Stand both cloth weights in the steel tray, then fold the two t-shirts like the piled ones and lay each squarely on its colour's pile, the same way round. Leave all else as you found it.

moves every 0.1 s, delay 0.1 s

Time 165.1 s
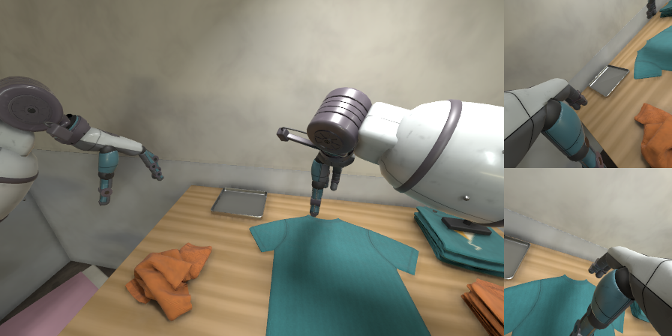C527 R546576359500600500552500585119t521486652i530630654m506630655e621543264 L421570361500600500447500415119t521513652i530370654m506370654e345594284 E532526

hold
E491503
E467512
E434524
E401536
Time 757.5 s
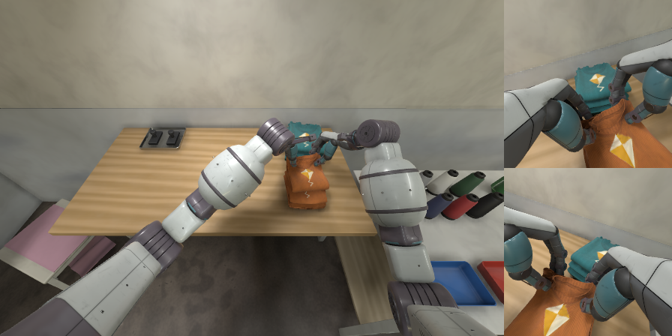C548 R563640388467594496488500599018t521541652i530579654m506580654e598641264 L539640387533594500499501400016t521457653i530421654m506422654e435631293 E500548

R501488511510501501500t500499501 L499489510510500500500
R500483507509500500500t500495501i500501500m500501500 L499483507510500500500t500506500m500498500
R500480504509500500500t500495501 L499479504509500500500t500507500i500499500e494497503
R500477500510500501500 L500477500509500501500e494497503
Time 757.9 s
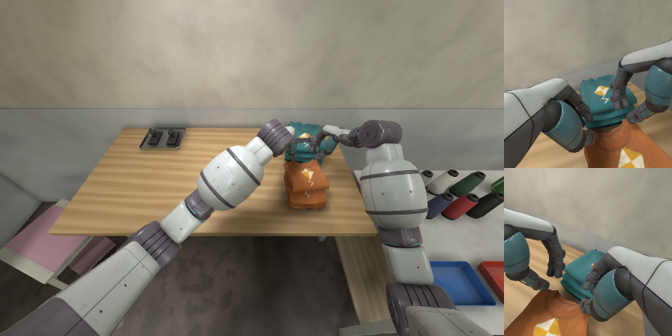C548 R563635392466594508488488599019t521540653i530579654m506580654e597642263 L539635391533594512500513401017t521459653i530421654m506421654e434631293 E500548

R501477497509500501500 L500477497509500501500e495499501
R501484497506500500500 L500484497506500500500e497500499
R500494498 L500493499e498500499
Le499500500
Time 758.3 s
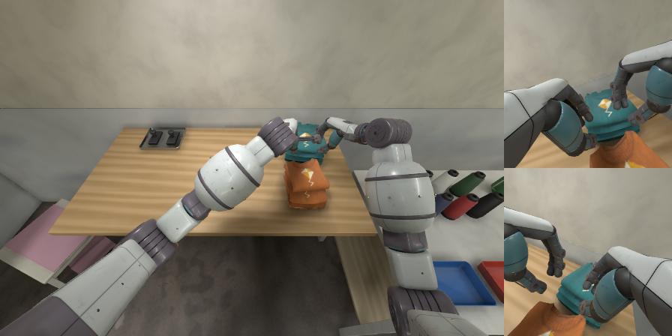C548 R563626392466592520488475596023t521536653i530580654m506580654e597643261 L539626391532592523499525403024t521465653i530420654m506420654e432630294 E500548

L500501501500500500500
hold
R500500500
hold
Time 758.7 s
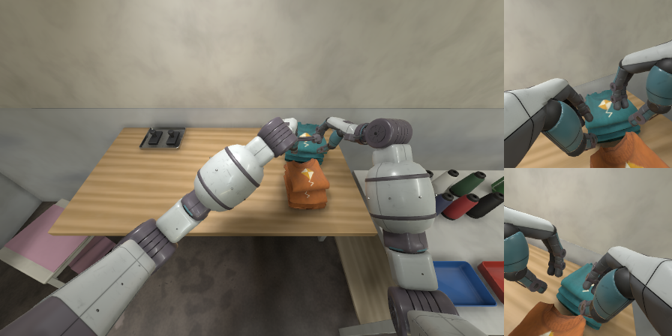C548 R563626392466592519488475596023t521536653i530580654m506580654e597642261 L539626391532592523499525403024t521465653i530420654m506420654e432630294 E500548

hold
hold
hold
R500500493499500500500t500498500i500502500m500502500 L501500492499500500500t500502500i500497500m500497500
R500500484497500500500t500497500i500503500m500503500 L502500484497499500500t500503500
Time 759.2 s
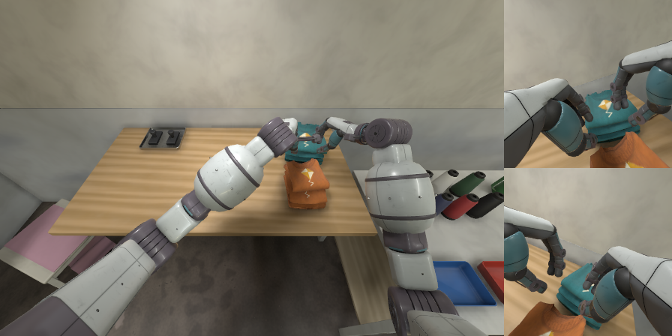C548 R563626391466592519488476596024t521536653i530580654m506581654e598643260 L539626390532592523499524403025t521465653i530419654m506419654e432630293 E500548

R500499476495499500500t500497500 L503499475495499500500
R500499470494499500500 L503499470494499500500
R500500468494499500500 L503500467493499500500e501506493
R500500468493498500500e506502486 L502501467493499500500e501506493
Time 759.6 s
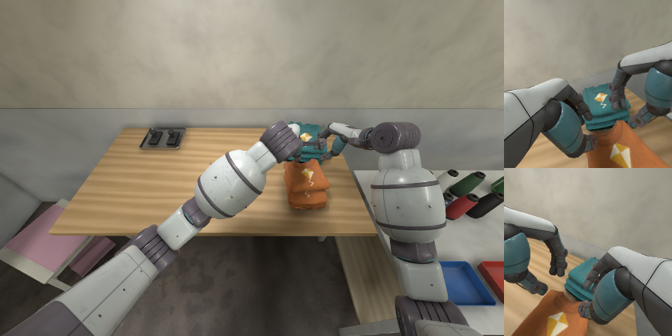C548 R563626379466593512488483598029t521533653i530583654m506583654e601644254 L540626377533593516501517401030t521467653i530417654m506417654e433633290 E500548

R501502469493498500500 L502502468493499500500e502507492
R501505469493499499500 L502505468493499500500e502509490
R501508469493499499500 L501508468493499500500e502509489
R502509471493499500500 L501510470493500500500
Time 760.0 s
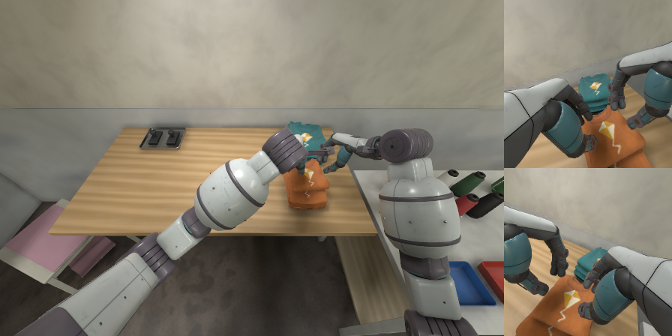C548 R564628365466594502486493599030t521533653i530583654m506583654e604645247 L541628363533594508503507400030t521467653i530417654m506417654e434636286 E500548

R501514476493499500500 L501514476493500500500
R500517483494499499500 L501517483494500500500
R500517490495500499500 L501517489496500500500
R501513494497500500500 L501513494497500500500
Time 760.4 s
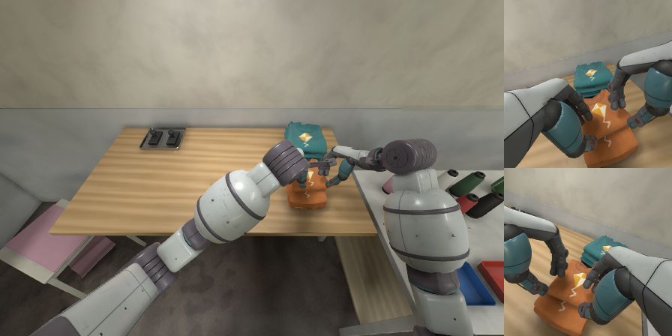C548 R564635356467594494485501599030t521533653i530583654m506583654e605646241 L541635354534594500503499400030t521467653i530417654m506417654e434640281 E500548

R501507497 L501507497
R500503499499500500500 L500503499
hold
R500500501
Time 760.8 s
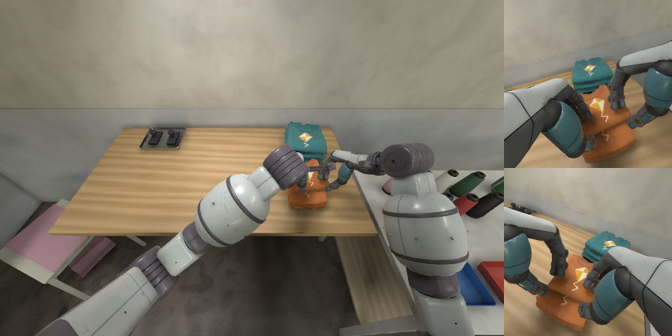C548 R564637356467594493485502599030t521533653i530583654m506583654e605646240 L541637353534594499503498400030t521467653i530417654m506417654e434641280 E500548

hold
hold
R500503500 L501502501
R501506501 L501505501
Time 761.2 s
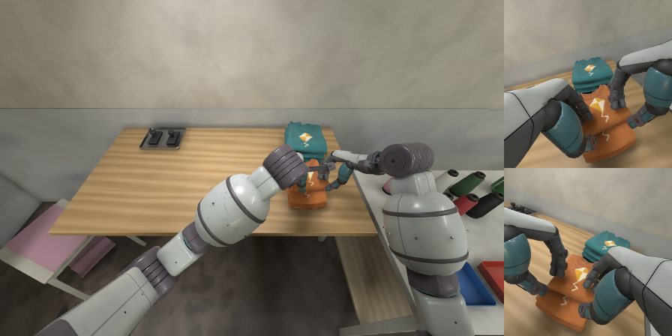C548 R564637356467594493485503599030t521533653i530583654m506583654e606646240 L541637354534594499503498400030t521467653i530417654m506417654e434641280 E500548

R501510502 L501509501
R501512502 L501511502
R501514501 L501512501
R501514500 L500512500e495502496
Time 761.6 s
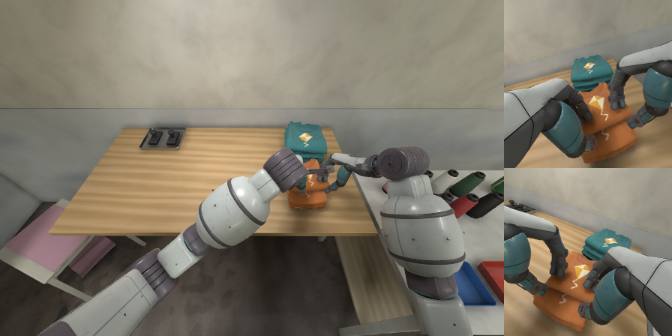C548 R565642356467594493485503599030t521533653i530583654m506583654e605646238 L542641354533594499503498400030t521467653i530417654m506417654e434642278 E500548

R500514500 L500512500e494502496
R500513500 L500512500
R500512500 L500511500
R500512500m500501501 L499510500
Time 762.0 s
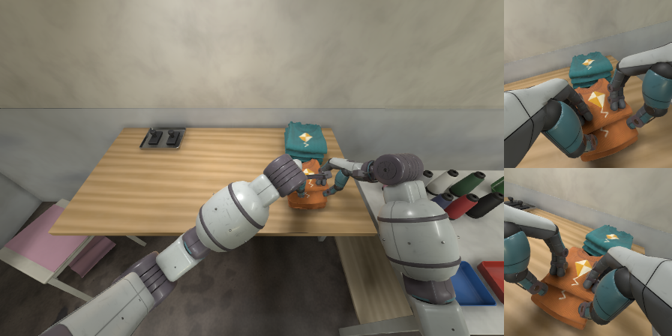C548 R565646357467594493485502599029t521533653i530583654m506582653e604647235 L542646354534594499503498400030t521467653i530417654m506417654e433643276 E500548

R500513499 L500508501
R500514499m499503503 L500508501
Rm499504504
Ri500501501m499505505 Lm499498502
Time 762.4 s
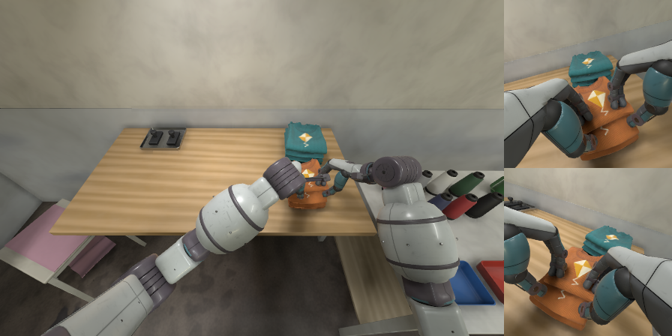C548 R566648358468595495485500599026t521533653i530581654m506578651e604648235 L542648355534594500503499400029t521467653i530417654m506420653e432643276 E500548

Ri500503501m499508506 L500505502m499495503
Rm499512507
Ri500506501m499514508 Lm499493504
Rm499515508 Li500499501m499492504
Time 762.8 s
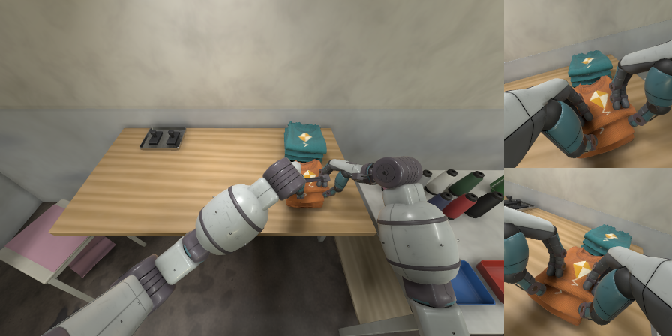C548 R566648357468594495486501599025t521533653i530580654m506577652e604648235 L542648355534594500503499400028t521467653i530417654m506420653e432643276 E500548

Ri500507502m500516507 Lm499492504
Rm500515505 Lm499491504
Ri500506502m500513503 Lm499490504
Ri500507502 Lm499489504
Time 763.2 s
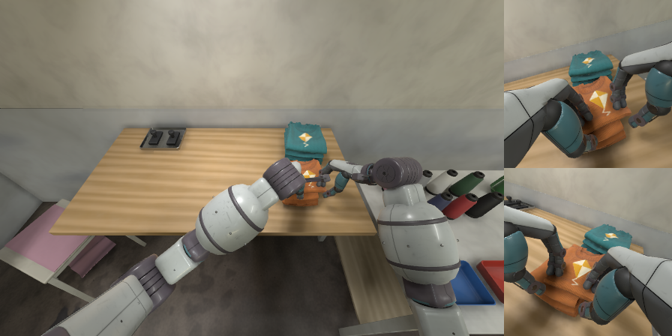C548 R566648357467594495486501599030t521533653i529581654m506587657e604648234 L541648355533594500503499400029t521467653i530417655m506420653e432643276 E500548

hold
Ri501508502m500506501 Lm499488504
Rm500505500
Ri501508501m500504500 Li500500499m500487504
Ri501509501
Rm500503500 Lm500487505
Ri501509502m500502500 Lm499487505
Rm500502500
Ri501509503m500501501 Lm499486504
Ri501510503m500501501 Lm499486504
Rm500500501
hold
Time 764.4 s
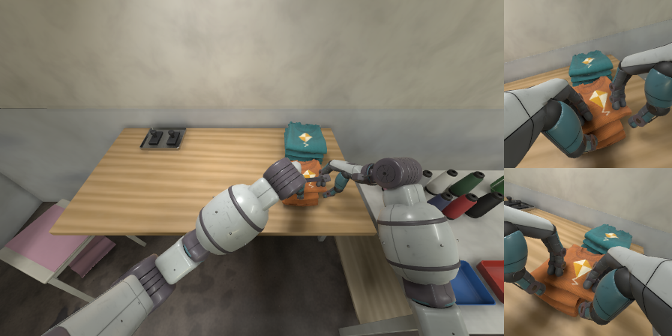C548 R566648357467594495486501599030t521533653i530582655m506585655e604648235 L542647355533594500503499400030t521467653i530417654m506417654e432643276 E500548

hold
Ri501511502m500501500
R496509501499499500500m500501500
R496509501500499500500m500500499 L500506502501500499500
R496509501502499500500i500511501m500500501e493505492 L500505502503500499500
R496509500504499500500m500500501 L500505501504500500500m499487504
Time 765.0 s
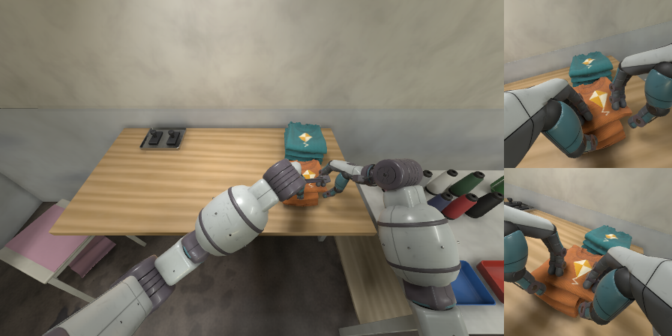C548 R566648357467594497486499599029t521533653i530582655m506584654e604648233 L542647354534594502503501400031t521467653i530417654m506416654e432644276 E500548

R496509500506499500500 L501505501505500500500m499489504
R496509500506499500500i501511502 L501504500506500500500
R496509500505499500500 L500504500505501500500m499493503
R496508500504499501500 L500504501503501500500m500495502
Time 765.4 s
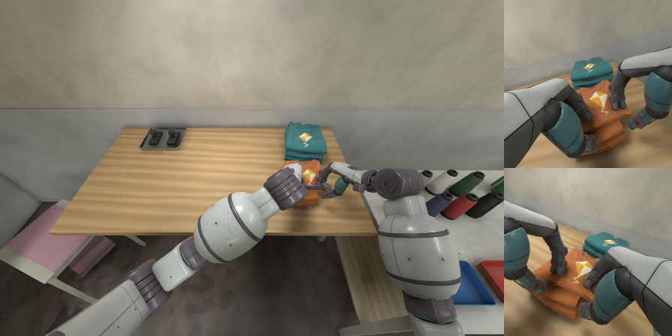C548 R565649357466594507485487598030t521533653i530584654m506583655e601650226 L542647354533594511503510401034t521468653i530417654m505410657e429645273 E500548

L500504502501500499500m500497501
Lm500499500
Ri500507502 L500503502500500500500m500500499
Ri500506502 Lm500501499
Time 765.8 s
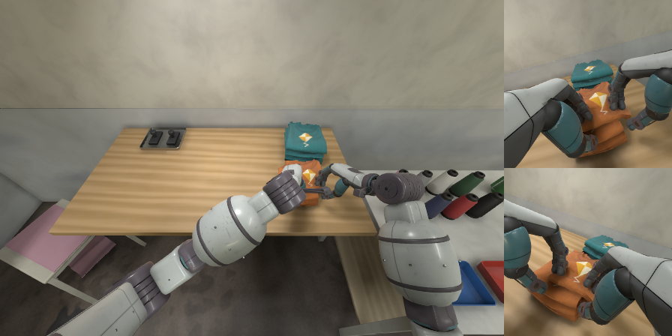C548 R565649356465593510485484598031t521533653i530586655m506582654e600651224 L542647354534593512503512401034t521468653i530417654m505411657e429645272 E500548

Ri500505501m500503500 Lm500502499
Lm500503500
Ri500505501 Lm500503500
Ri500504501 Lm500504499
Rm500503502 Lm500504499
Lm500504499
Ri500503501
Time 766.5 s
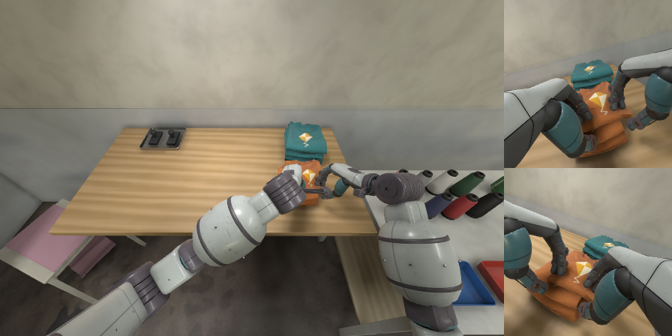C548 R565649356465593510485484598031t521533653i530585655m506583654e600651224 L542648354534593512503512401031t521468653i530417654m506415655e429645272 E500548

Ri500503500 Lm500503499
hold
Ri500502500
hold
Lm500502500
Ri500501501
hold
R498503501 L500499501
R499499501i500501500m501503501 L500496501
R499493501 L500493501
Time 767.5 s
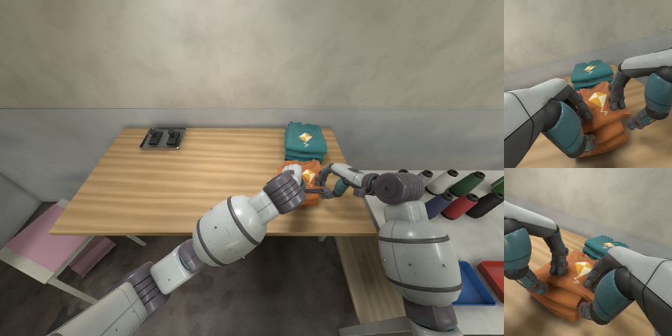C548 R565649356465593510485484598031t521533653i530585655m506583655e600651224 L542647354534593512503512401030t521468653i530417654m506418655e429645272 E500548

R500487500i501500500 L500490500m500499500e500496507
R500484500i500499500 L500487499
R500483499m499499500 L500486499
R500482499i500499500m499498500 L501486498m500499500
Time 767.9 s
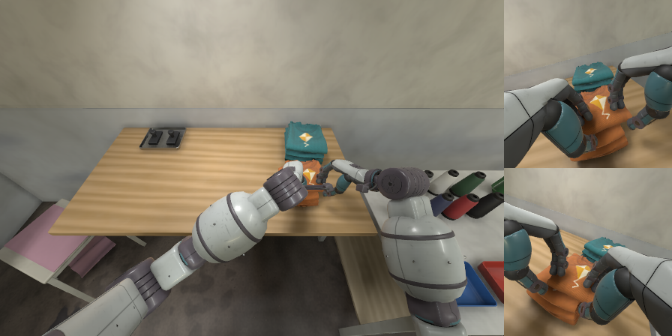C548 R565643356465593508484486598032t521533653i530584655m507586655e603649227 L542642353534593512503512401030t521468653i530417654m506418654e430644274 E500548

R500483498i500499500m499498499 L500486498
R500487498 L500488499
R500492499500500500500 L500492499
R500496500 L500496499
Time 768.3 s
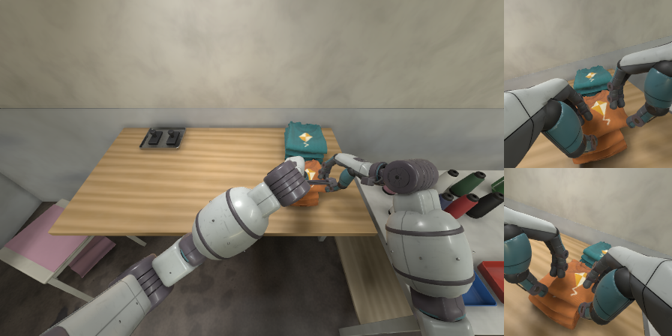C548 R565636355466594508484486598030t521533653i530583655m505584654e604648230 L542637353534593512503512401030t521468653i530417654m506417654e431643276 E500548

L500499500
hold
hold
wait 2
R500501497503501500500t500497500i500503500m500503500e493504490 L500501499503501500500t500504500i500496500m500496500
